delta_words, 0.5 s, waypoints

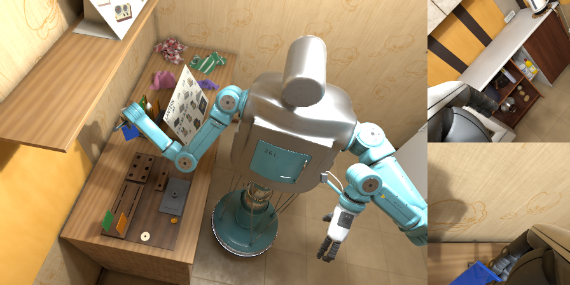R -334 1011 791, -2 100 2, -52 -3 86, 0, tips 15 38 124, 24 51 126, 6 53 125. L 383 798 233, 0 100 0, 33 0 94, 96, tips 15 12 123, 21 -106 124, 4 -106 125. Base. Camera 1271, 5 82 58, 100 -7 0

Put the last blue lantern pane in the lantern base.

R right 26 up 44 away 188 tipaway 1 cw 22t501514495i498492497m500494497 L right 0 B500500500
